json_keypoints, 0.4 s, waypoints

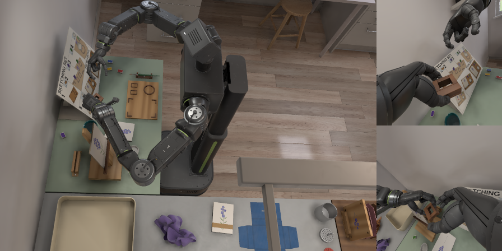R 496 -29 401, -35 78 -51, 94 25 -25, 45, tips 12 10 105, 20 68 105, 5 68 106, -8 34 55, -18 33 50. L 517 62 323, -2 -43 -90, -83 51 -23, 38, tips 13 -13 105, 20 -63 105, 5 -63 105, -8 -36 47, -19 -35 43. Base. Camera 286 855 1712, -13 -44 -89, -99 1 14
{"right": {"points": [537.8, -123.6, 462.7, 465.7, -37.5, 409.4, 526.7, -21.3, 392.9], "thumb": [12.4, 10.2, 104.7], "index": [19.9, 67.8, 105.2], "middle": [5.1, 68.3, 105.5], "ring": [-7.9, 34.1, 55.0], "little": [-17.8, 33.0, 50.2]}, "left": {"points": [519.1, 113.9, 430.8, 493.0, 76.5, 316.2, 540.7, 47.0, 329.4], "thumb": [12.7, -13.2, 104.5], "index": [19.7, -63.3, 105.5], "middle": [4.8, -63.4, 105.2], "ring": [-8.3, -35.9, 47.0], "little": [-18.5, -35.3, 42.7]}, "base": [0.0, 0.0, 0.000]}

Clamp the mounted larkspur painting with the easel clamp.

{"right": {"points": [537.9, -123.5, 463.2, 465.8, -37.4, 409.7, 526.8, -21.3, 393.2], "thumb": [12.4, 10.1, 104.7], "index": [19.9, 67.7, 105.1], "little": [-17.3, 33.1, 49.7]}, "left": {"points": [556.8, 244.6, 541.3, 524.8, 199.7, 432.6, 565.9, 187.5, 433.9], "thumb": [13.3, -29.1, 101.6], "index": [19.0, -55.2, 104.2], "middle": [4.6, -56.3, 103.2], "ring": [-8.4, -35.6, 47.6], "little": [-18.0, -34.5, 43.4]}}
